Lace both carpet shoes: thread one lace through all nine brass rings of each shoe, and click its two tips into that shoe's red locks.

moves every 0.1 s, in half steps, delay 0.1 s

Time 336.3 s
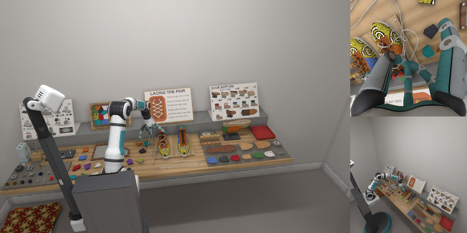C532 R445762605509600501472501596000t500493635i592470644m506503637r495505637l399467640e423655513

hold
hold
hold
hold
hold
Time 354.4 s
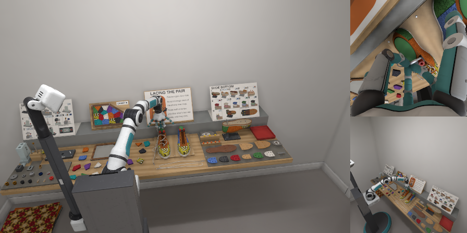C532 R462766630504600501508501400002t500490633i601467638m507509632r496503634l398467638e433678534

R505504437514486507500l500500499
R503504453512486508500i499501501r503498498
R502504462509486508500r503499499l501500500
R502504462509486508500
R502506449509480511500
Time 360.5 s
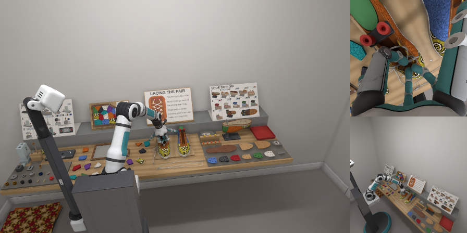C532 R470776604514597518522514403014t500485632i613463629m508512632r491512632l387463629e432657514

R508488485511482529500
R510492490511480532500
R509496492510480528500
R509498495509484521500
R509498495508488516500
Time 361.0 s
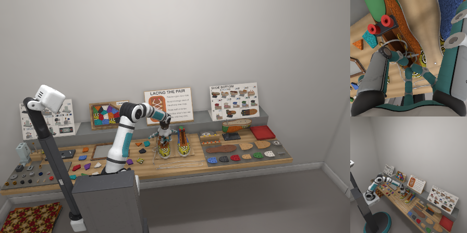C532 R471775602489596526531528409014t500485632i613463629m509512632r491512632l387463629e438657511

R510498497508486519500
R513498497512480527500
R517498499517476533500
R520498499519472539500
R521500501519472539500
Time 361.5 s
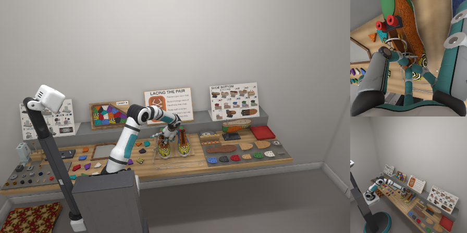C532 R474774602458585532538549422014t500485632i613463629m509512632r491512632l387463629e450665513

R520500502518476534500
R514500501515484527500
R510502500510490515500
R506504498506494508500
hold
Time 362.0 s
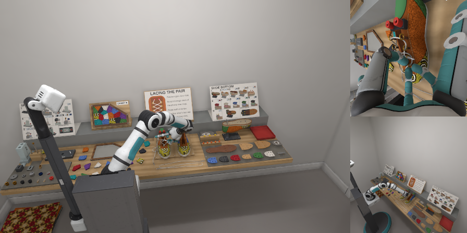C532 R478775603438571534537565433014t500485632i613463629m509512632r491512632l387463629e460675517

hold
hold
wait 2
R496506508498502501500
R493516516497502500500
R489524515497502500500
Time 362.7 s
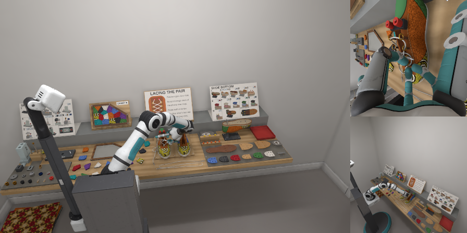C532 R477775603437570534536565433014t500485632i613463629m509512632r491512632l387463629e461677517

R486524509
R490518503
R493510501
R494504499
hold
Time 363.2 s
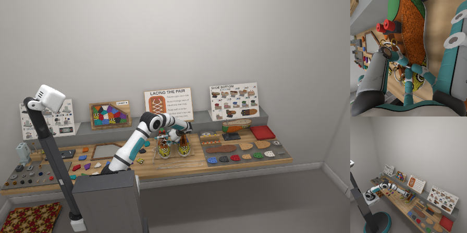C532 R475781606437570534536564432014t500485632i613463629m509512632r491512632l387463629e461680520

R499498498
Rt500502500m499499500r500499500
Rt500505500m497496500r502496500
hold
Rt500505500m497496500r503496500
Rt500505500m497496500r503496500
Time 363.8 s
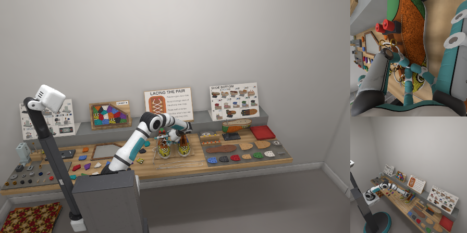C532 R475781606437570534536564432006t500490633i613463629m507509633r493509633l387463629e461680520

Rt500505500m496495501r503496500
Rt500501500m499499499r501499499
Rt500504497i499500501m497497496r503496496l502500501
Rt500506495i496501503m496495494r504494495l505502505
Rt500507495i493502506m495494495l506502505
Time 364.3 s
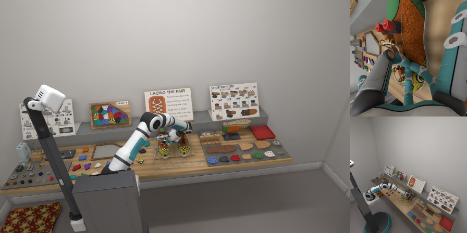C532 R475781606437570534536564432002t500492633i613463629m506507634r494508633l388463630e461680520

Rr505494496l506502505
Ri494502505l506502505
Ri494502505l506502505
Ri494502505l506502504
Ri494502504l506502504
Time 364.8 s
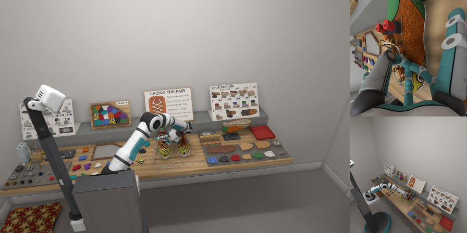C532 R475781606437570534536564432000t500493633i603466637m505506634r494507633l397467638e461680520

R499498498i497501502l505502503
R508498501500494500500l506502504
R518500503502490499500i497501502l506502503
R522498505503488500500
R518492503500490500500
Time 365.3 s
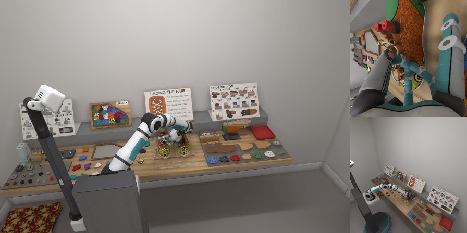C532 R477782607436570531538564434000t500493633i599468641m505506634r494507633l405469643e462683521

R511476501500494497500l504501502
R504458499499498493500
R500436497495500478500
R497420497491502464500
R497404497491498455500
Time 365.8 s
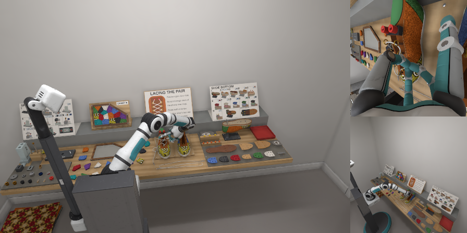C532 R481772608443577527548558434000t500493633i596469642m505506634r495507633l411471645e457675519

R497396500496494454500
R498388504504490455500
R497386505510488455500
R497382505513484456500
R496382508514484457500
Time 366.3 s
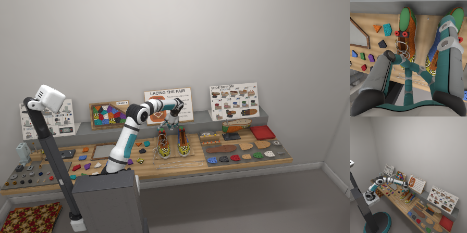C532 R481744608477594526572534440000t500493633i596469642m505506634r495507633l411471645e441656508

R498384507515484459500
R498384507517484460500
R498384507518484462500m496496496r503495496
R498384507519486463500t500505496m496497496
R497390505519488466500i500500499l499500499
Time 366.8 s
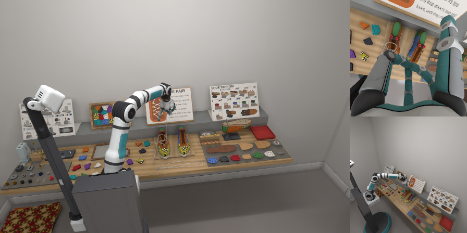C532 R482716611505592538588514454000t500493633i596469642m505506634r495507633l411471645e431648498

R498396504519488466500i501500499
R501410504515490472500i499500500
R500424503512494477500i497501502r503496497
R501444502510496484500
R500462500508498488500
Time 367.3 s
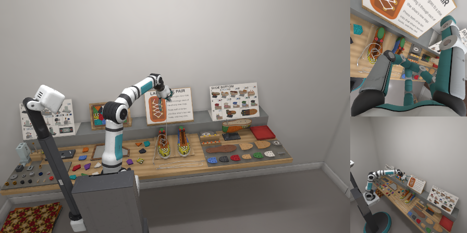C532 R482688613526581553593494463000t500493633i594469643m505506634r494507633l410471645e424643487

R502482499
hold
hold
R500498497
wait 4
R500510500493490495500
